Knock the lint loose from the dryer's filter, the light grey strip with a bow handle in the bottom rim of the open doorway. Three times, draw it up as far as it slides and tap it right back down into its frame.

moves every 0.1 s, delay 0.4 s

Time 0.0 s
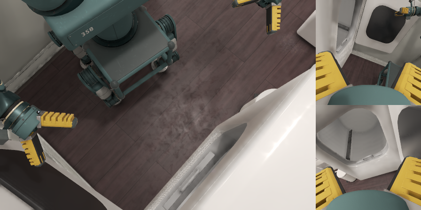C577 R441652260574539446434532432087e387551281 L563665348442519421419480555087e581574405

hold
R504503499499498501500
R510509498496496504500
R518516496493493507500
R525523494490490509500
R528526494489489510500
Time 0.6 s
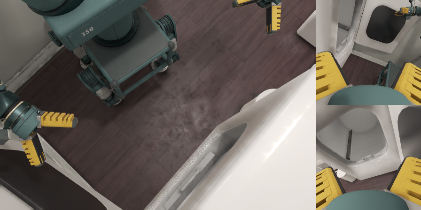C577 R441652260574539446434532432087e387551281 L563665348442519421419480555087e581574405

R530527494489488511492
R530526493489488512500
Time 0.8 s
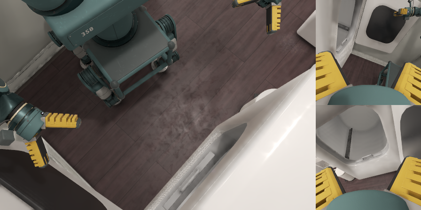C577 R444655259575540447435527429087e388552279 L563665348442519421419480555087e581574405

R529526493489488511490
R529527494489489511500
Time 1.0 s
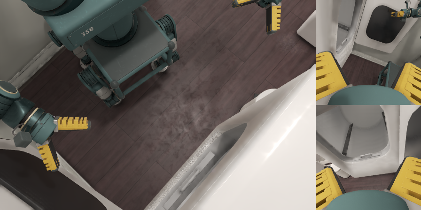C577 R449660258577541450440517422087e391557275 L563665347442519421419480555087e581574405

R530528493488488511490
R530527493488488511500
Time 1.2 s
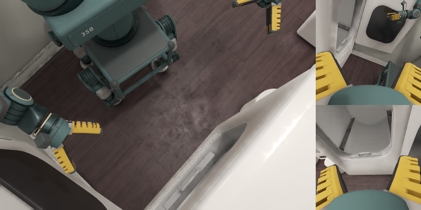C577 R456665257577543454446506416079e396562270 L563665347442519421419480555087e581574405

R528527493488488512490
R528526493489489512500
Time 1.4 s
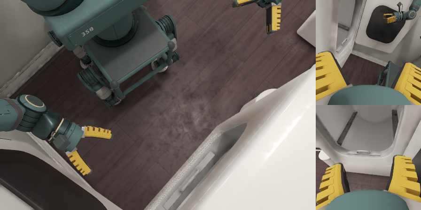C577 R462671255578545457454495412070e401566267 L563665348442519421419480555087e581574405

R529527492489489511490
R529527492489489511500
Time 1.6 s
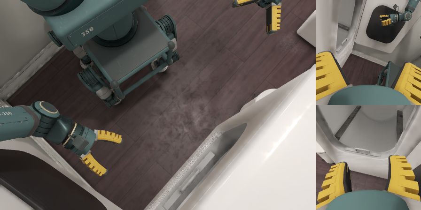C577 R468677254578548459463483409062e408571263 L563665347442519421419480555087e581574405

R528527492489488511490
R529527492488488511500
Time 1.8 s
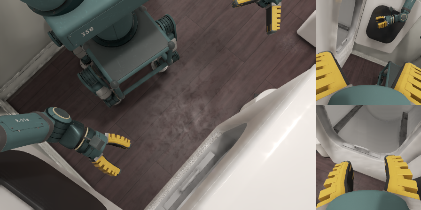C577 R474683252577551462472472408053e415575261 L563665348442519421419480555087e581574405

R528528492488488512489
R528528492488488512500
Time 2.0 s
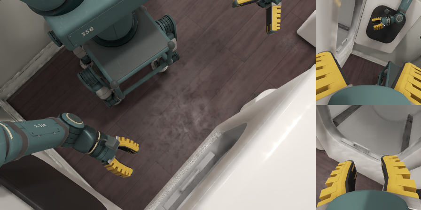C577 R480688251576553464482463409045e423579260 L563665347442519421419480555087e581574405

R529528491488488511500
R527527491489489511500
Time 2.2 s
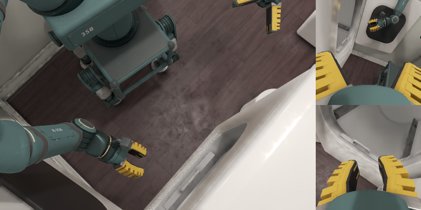C577 R486694249575556466494455411036e430583259 L563665348442519421419480555087e581574405

R527527490489489511500
R527527490489489511500
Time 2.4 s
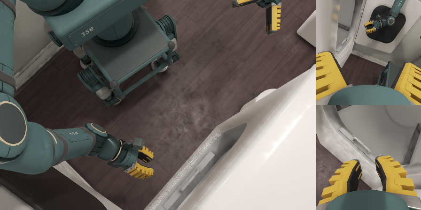C577 R493700247573560467506447416027e438587260 L563665347442519421419480555087e581574405

R527528490488488512500e532524512
R525527490489489511500
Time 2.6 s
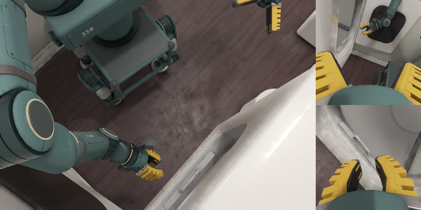C577 R499706245572562469517441421027e446591261 L563665348442519421419480555087e581574405

R522525490490490510500
R518521492492492508500
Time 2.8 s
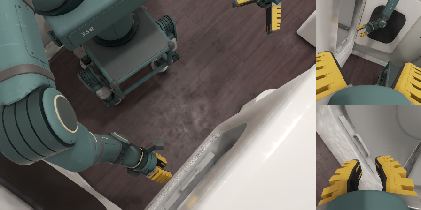C577 R504712243569565469528436428027e454595263 L563665348442519421419480555087e581574405

R515516494493494506500
R508509496495496504500
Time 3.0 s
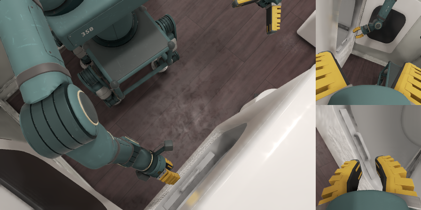C577 R510718241566568469540433437027e461600266 L563665347442519421419480555087e581574405

R504504498
hold
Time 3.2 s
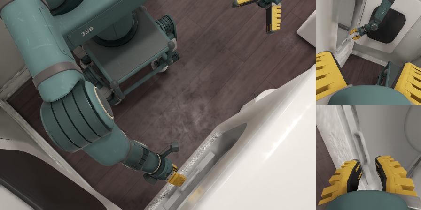C577 R515723239564571469549432445027e466606268 L563665347442519421419480555087e581574405

hold
R501502499
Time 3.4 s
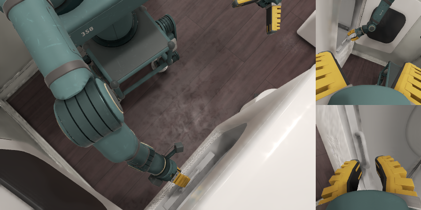C577 R517726238562571469553432450027e469609271 L563665348442519421419480555087e581574405

R510512496
R518523494
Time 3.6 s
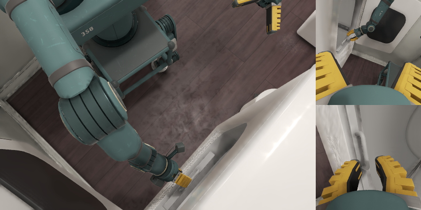C577 R518726238562572468554432451027e471610272 L563665348442519421419480555087e581574405

R520526492
R517521492
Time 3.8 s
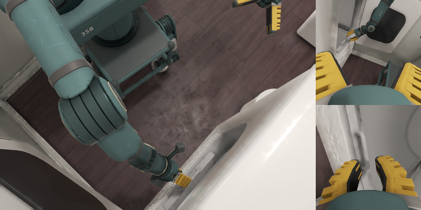C577 R518726238562572468554432451027e471610272 L563665348442519421419480555087e581574405

R513515494
R509511496
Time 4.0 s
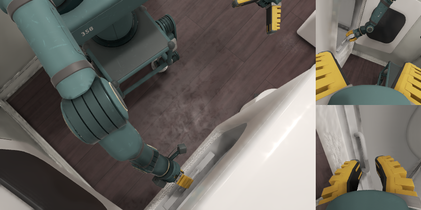C577 R521730237562572469554432451027e471613272 L563665348442519421419480555087e581574405

R504506497
hold
